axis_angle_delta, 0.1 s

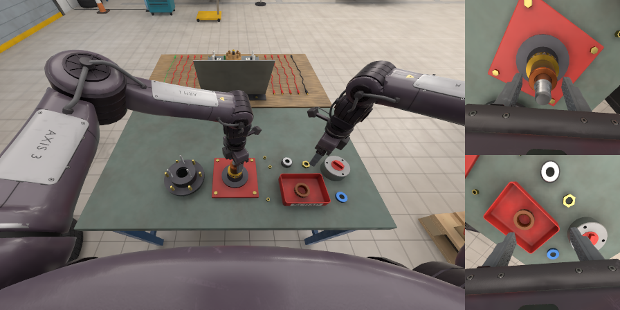R 473 -315 190, -1 0 -100, 77 -64 0, 82. L 480 -13 119, 0 0 -100, -89 -45 0, 60. Base. Head 0 55. Camera 130 -3 684, 57 0 -82, 0 -100 0

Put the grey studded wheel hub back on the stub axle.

right position: 0.0 2.1 0.3; rotation: 0.50 -0.38 0.78 5.1; gripper: 4.2
left position: -0.1 0.1 4.2; rotation: 0.74 0.68 -0.04 0.1; gripper: 3.0
base: 0.0 0.0 0.0
head: 0.1 0.0
